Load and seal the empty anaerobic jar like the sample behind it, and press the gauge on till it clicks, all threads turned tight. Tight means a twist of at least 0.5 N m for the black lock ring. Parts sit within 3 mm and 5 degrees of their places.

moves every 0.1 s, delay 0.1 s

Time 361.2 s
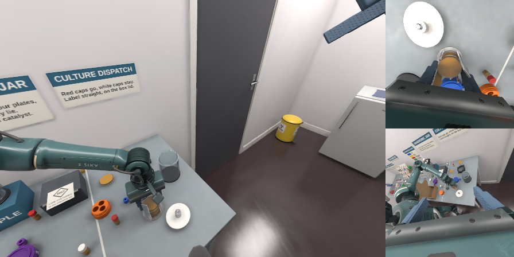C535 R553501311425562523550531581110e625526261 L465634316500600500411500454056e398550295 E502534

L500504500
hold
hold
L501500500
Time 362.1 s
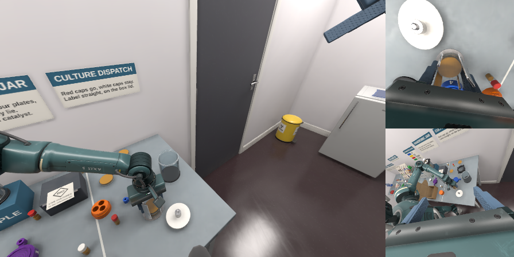C535 R553501311425562523550531581110e625526261 L466636316500600501411501454056e399551296 E502534

hold
hold
hold
hold
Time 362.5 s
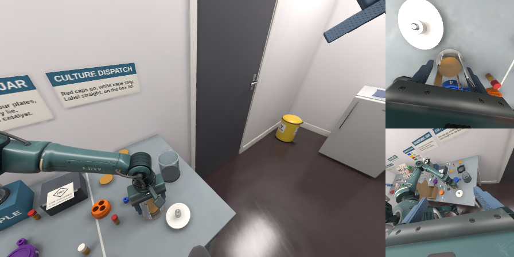C535 R553501311425562523550531581110e625526261 L466636316500600501411501454076e399551296 E502534

hold
L500493500
L500481500
L500468500
L500458500
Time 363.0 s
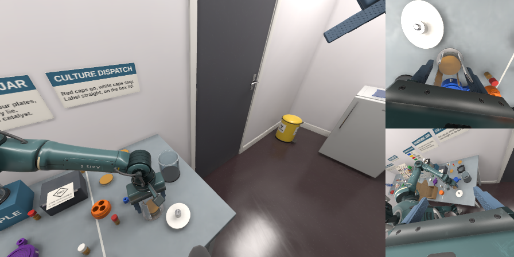C535 R553501311425562523550531581110e625526261 L466632316500600501411501454076e398549295 E502534

L495456503500498500500
L486462508499494500500
L474478514499489500500
L464496520500485500500
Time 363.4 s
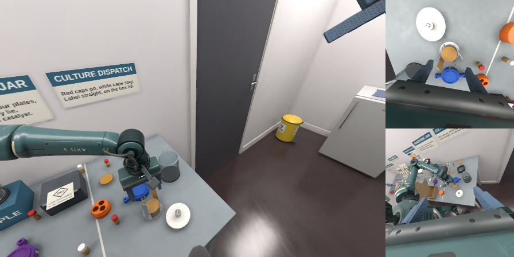C535 R553501311425562523550531581110e625526261 L463615317500600501413500451076e394541292 E502534

L459509523500483500500e484502484
L457513523500482500500
L457513523500482501500
L457513523500483501500
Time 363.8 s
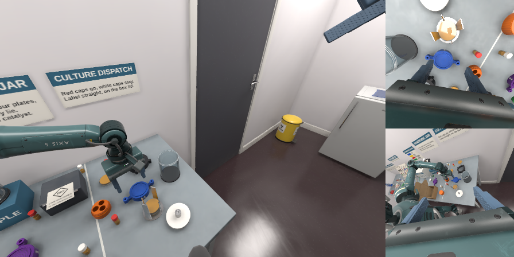C535 R553501311425562523550531581110e625526261 L446616327501600500428501431076e386541285 E502534

L457513523500483500500
L458512523500482500500
L457512523500482501500
L457512524500482501500
